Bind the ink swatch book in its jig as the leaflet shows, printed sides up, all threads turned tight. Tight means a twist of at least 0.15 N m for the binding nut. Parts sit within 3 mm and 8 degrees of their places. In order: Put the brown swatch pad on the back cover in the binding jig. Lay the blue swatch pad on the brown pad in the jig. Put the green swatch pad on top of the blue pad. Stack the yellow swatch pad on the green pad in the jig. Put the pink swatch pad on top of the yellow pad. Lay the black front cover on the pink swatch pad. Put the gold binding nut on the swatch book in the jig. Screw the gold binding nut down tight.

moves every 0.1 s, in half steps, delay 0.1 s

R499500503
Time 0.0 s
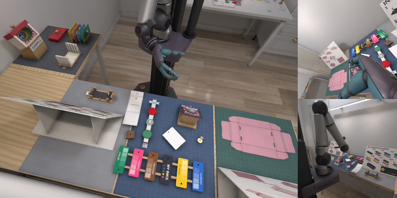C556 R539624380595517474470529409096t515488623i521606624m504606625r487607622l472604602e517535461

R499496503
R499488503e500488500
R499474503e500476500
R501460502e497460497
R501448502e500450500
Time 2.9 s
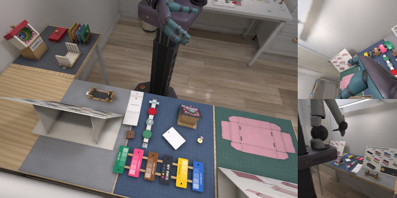C556 R539575380595517474470529409096t515488623i521606624m504606625r487607622l472604602e517486461

B508511500
B516522500
B524533500
B530542500
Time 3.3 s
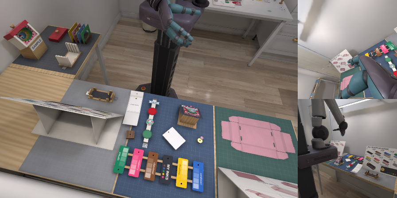C556 R541575375595517474470529409096t515488623i521606624m504606625r487607622l472604602e519486456

B534548501
B536550501
B535550500
B533547500
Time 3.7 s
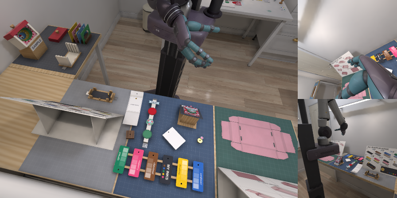C556 R553575350595517474470529409096t515488623i521606624m504606625r487607622l472604602e529486434

B530542500
R497498505 B525534501
B518525500
B511515500
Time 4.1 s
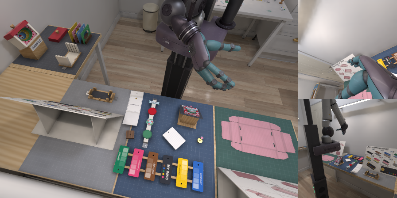C556 R563576329595517475470529409096t515488623i521606624m504606625r487607622l472604602e540486411

hold
hold
hold
hold
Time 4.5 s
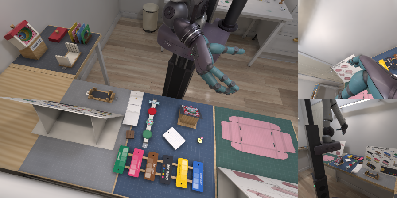C556 R563575329595517474470529409096t515488623i521606624m504606625r487607622l472604602e541486409

hold
hold
hold
hold
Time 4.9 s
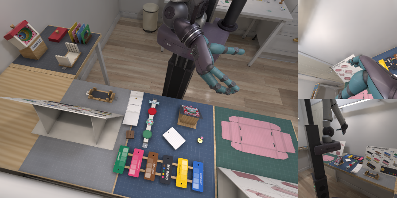C556 R563575328595517474470529409096t515488623i521606624m504606625r487607622l472604602e541486409

hold
Ri499500500m500496500
Ri497500500m500476497r500484501l500495502
Ri496500500m501449480r500456492l502471507
Ri495500500m502444456r502437465l506442492
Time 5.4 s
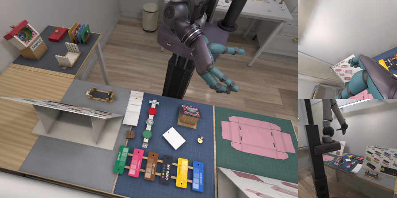C556 R563575328595517474470529409090t515488623i519606624m504581621r487589622l472596606e541486409

Rm502464456r503451448l507441464
Rm501486472r503477456l505465455
Rl501492466
Rm500499495r500500495l500500485
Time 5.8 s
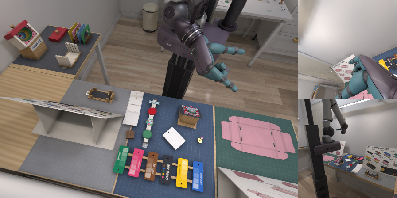C556 R563575328595517474470529409072t515488623i515605624m506544579r490540570l478539566e541486409

Rr500500496l501500494
hold
Rr500500498
Rr500500499
hold
